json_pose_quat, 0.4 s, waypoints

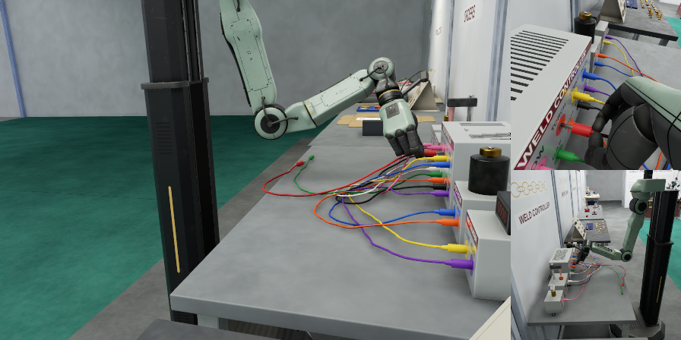R 578 -70 95, 45 4 -89, -19 -97 -14, 0, tips 22 44 129, 25 64 131, 8 54 77, -14 52 68. Base. Camera 410 -1217 364, -23 94 -25, 97 23 -5
{"arm": {"position": [0.578, -0.070, 0.095], "rotation": [0.047, -0.967, 0.107, -0.226], "gripper": 0.000, "thumb": [0.022, 0.044, 0.129], "index": [0.025, 0.064, 0.131], "middle": [0.008, 0.054, 0.077], "ring": [-0.014, 0.052, 0.068]}, "base": [0.000, 0.000, 0.000]}

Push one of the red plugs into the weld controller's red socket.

{"arm": {"position": [0.587, -0.070, 0.095], "rotation": [0.047, -0.968, 0.102, -0.225], "thumb": [0.023, 0.052, 0.125], "index": [0.026, 0.057, 0.127]}, "base": [0.000, 0.000, 0.001]}
